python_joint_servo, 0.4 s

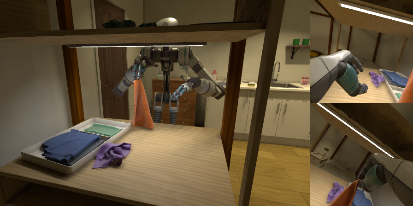R joints 48 25 -39 130 -9 -90 48, 670 -74 1220, 62 -4 -79, 78 -7 62, 0, tips 20 46 154, 31 62 155, 6 61 155. L joints 19 44 -16 122 29 -39 67, 666 186 1090, 44 -65 -62, -90 -26 -36, 45, tips 22 -25 153, 30 -90 154, 5 -90 154. Torso joints 559. Base. Camera 1846 365 1383, -93 -25 -27, -25 97 0
right.servo_j([0.833, 0.443, -0.688, 2.276, -0.161, -1.579, 0.832])
right.gripper.move(0.000)
right.move_thumb(0.020, 0.046, 0.154)
right.move_index(0.031, 0.062, 0.155)
right.move_middle(0.006, 0.061, 0.155)
left.servo_j([0.340, 0.773, -0.287, 2.134, 0.502, -0.688, 1.170])
left.gripper.move(0.045)
left.move_thumb(0.022, -0.025, 0.153)
left.move_index(0.030, -0.090, 0.154)
left.move_middle(0.005, -0.090, 0.154)
torso.move(0.559)
base.move(0.000, 0.000, 0.000)

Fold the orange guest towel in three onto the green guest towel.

right.servo_j([0.881, 0.453, -0.676, 2.268, -0.080, -1.504, 0.799])
right.move_thumb(0.025, 0.081, 0.139)
right.move_index(0.028, 0.039, 0.144)
right.move_middle(0.007, 0.050, 0.148)
left.servo_j([0.328, 0.643, -0.208, 2.171, 0.429, -0.903, 1.350])
left.move_middle(0.005, -0.091, 0.154)
